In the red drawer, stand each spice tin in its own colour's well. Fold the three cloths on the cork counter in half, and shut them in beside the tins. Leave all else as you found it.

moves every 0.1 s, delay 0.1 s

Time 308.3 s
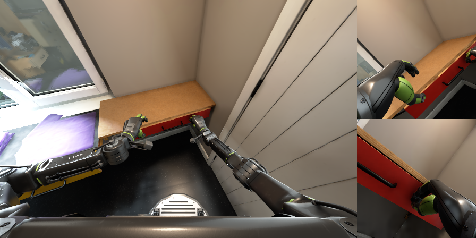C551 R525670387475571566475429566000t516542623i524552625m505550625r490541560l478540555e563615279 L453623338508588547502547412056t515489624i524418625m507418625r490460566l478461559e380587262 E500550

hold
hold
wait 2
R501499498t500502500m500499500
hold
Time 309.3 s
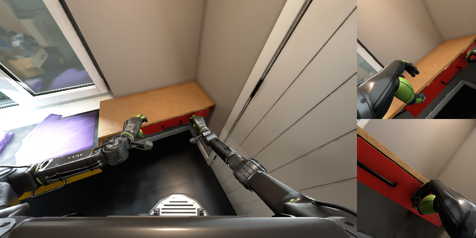C551 R525670387475571566475429566000t516542624i524552625m506550625r490541560l478540555e564615279 L453623338508588547502547412056t515489624i524418625m507418625r490460566l478461559e379587262 E500550

R500499501
R499499502
R499499503
R499498504
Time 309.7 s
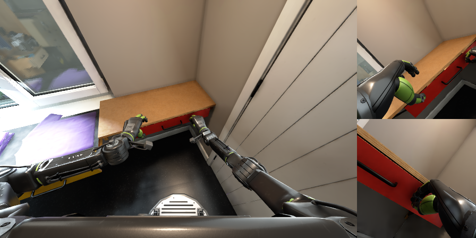C551 R524670388475571566475429566000t516542623i524552625m506550625r490541560l478540555e563614280 L453623338508588547502547412056t515489624i524418625m507418625r490460566l478461559e379587262 E500550

R499498504
R498499502500499500500
R499499502
R499498502
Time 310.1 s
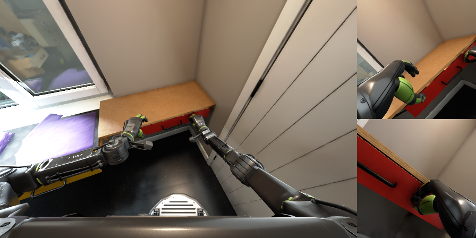C551 R524670390475571566475429566000t516542623i524552625m506548624r490541560l478540555e561612283 L453623338508588547502547412056t515489624i524418625m507418625r490460566l478461559e379587263 E500550

R499499502
R499499503t500503499
hold
Rm500502501
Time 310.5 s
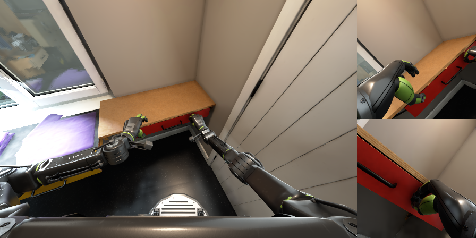C551 R524670390475570567475429566000t516541624i524551625m506546624r490541560l478540555e560612284 L453623338508588547502547412056t515489624i524418625m507418625r490460566l478461559e380587263 E500550

Rt500503499
hold
R500499499t500503499i499500500m500503501
R505498488t500494501i501507502m500511503r500500501l500500501
R510495476t500479501i501521502m500526503r500500502l501499503
R514492469499501500500t500469501i501525501m500533501l500499504
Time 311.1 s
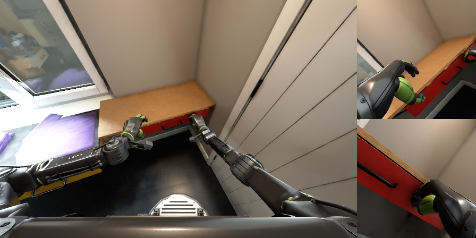C551 R525670386475571566475429566002t516539624i524556626m506554626r490541561l478540555e567616276 L454623338508588547502547412056t515489624i524418625m507418625r490460566l478461559e380587262 E500550

R513489469498501499500t500474500i500523499m500524499r500500502l501499503
R512488471497500499500t499486499i499514498m500513498r500500502l500500502
R511486473496500499500r500500502
R511484474496500498500r500500502l500500501
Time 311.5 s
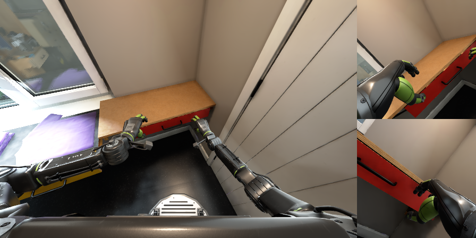C551 R530665372477574563474433570059t516510624i524583625m506584625r490541564l478539559e575623259 L453623338508588547502547412056t515489624i524418625m507418625r490460566l478461559e379587263 E500550

R512482474496500498500i500501500
R512480474495500499500r500499501
R512478475495500499500r500499501e503505471
R511477476495500498500e501504474
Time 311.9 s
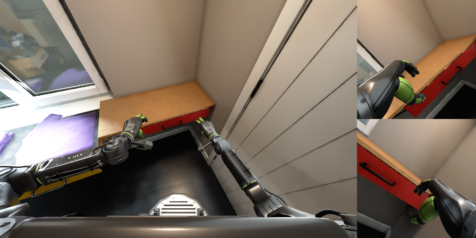C551 R535657361478579557472439574060t515509624i524584625m506584625r490540566l478539560e577625245 L453623338508588547502547412056t515489624i524418625m507418625r490460566l478461559e379587263 E500550

R510475477495500498500e503502477
R510474479496500498500e505500481
R509475482496500499500
R507480486497500499500
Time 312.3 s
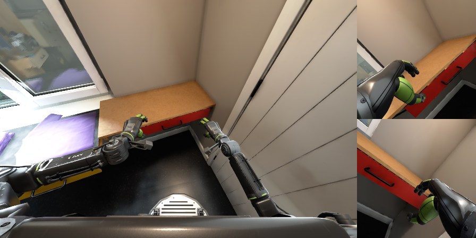C551 R539648353481583552470444578060t515509624i524584625m506584625r490540566l478539560e579626237 L453623338508588547502547412056t515489624i524418625m507418625r490460566l478461559e379587263 E500550

R505484490498500499500
R503491494
hold
hold
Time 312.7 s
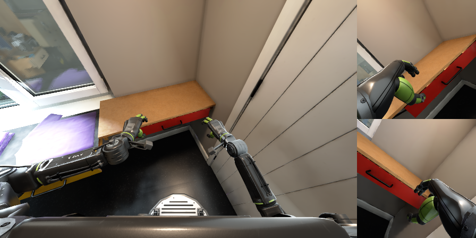C551 R540643349482585550470447579060t515509624i524584625m506584625r490540566l478539560e580625235 L453623338508588547502547412056t515489624i524418625m507418625r490460566l478461559e379587263 E500550

hold
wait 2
R499500500
hold
R500499500
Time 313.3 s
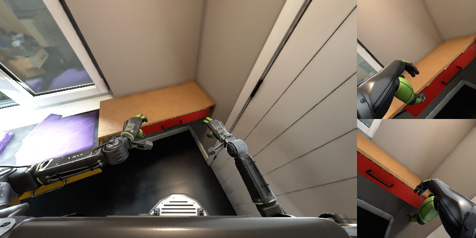C551 R540643349481585550470447579060t515509624i524584625m506584625r490540566l478539560e580626235 L453623338508588547502547412056t515489624i524418625m507418625r490460566l478461559e379587263 E500550

hold
hold
hold
hold
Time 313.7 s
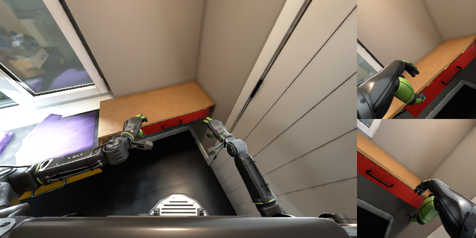C551 R540643349481585550470447579060t515509624i524584625m506584625r490540566l478539560e580625236 L453623338508588547502547412056t515489624i524418625m507418625r490460566l478461559e379587263 E500550

hold
hold
hold
hold
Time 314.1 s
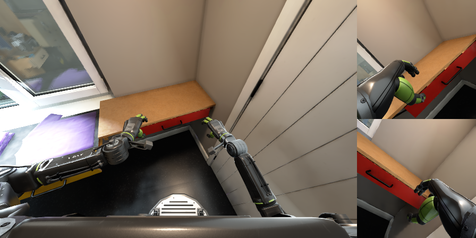C551 R540643349481585550470447579060t515509624i524584625m506584625r490540566l478539560e580625235 L453623338508588547502547412056t515489624i524418625m507418625r490460566l478461559e379587263 E500550

done
